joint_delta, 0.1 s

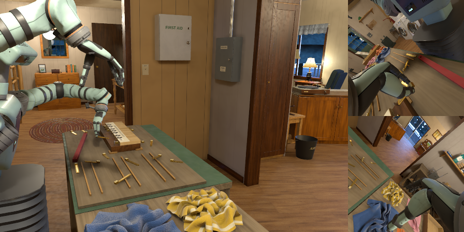R joints 51 136 -11 97 158 -95 40, 379 -412 421, 0 0 -100, 100 0 0, 81, tips 13 -10 103, 18 89 104, 3 90 105. L joints 83 75 -68 107 152 -82 -39, 439 179 102, -5 1 -100, 29 96 0, 2, tips 13 -28 105, 13 -49 106, 5 -37 58. Torso joints 186. Base. Camera 258 -1178 506, 39 89 -23, 92 -40 1

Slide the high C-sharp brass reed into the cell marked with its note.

R498500500501498501500500 L464563484480487555481498t501495499i501506498m500500500 B500500500
